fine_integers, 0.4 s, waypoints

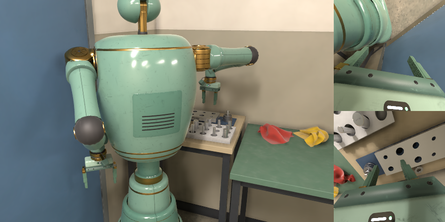R 394 -479 973, 0 0 -100, 75 66 0, 60. L 33 205 775, 0 0 -100, 0 100 0, 110. Base. Camera -1053 256 1448, 90 -29 -31, -31 -95 0
39430,-47941,97320,12955,28592,-61,6000,3342,20530,77458,-31,-31376,-3,11000,0,0,0

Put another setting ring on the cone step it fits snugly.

45926,-34658,94558,12063,28996,-7,6000,3341,20544,77455,-31,-31376,4,11000,0,2,0
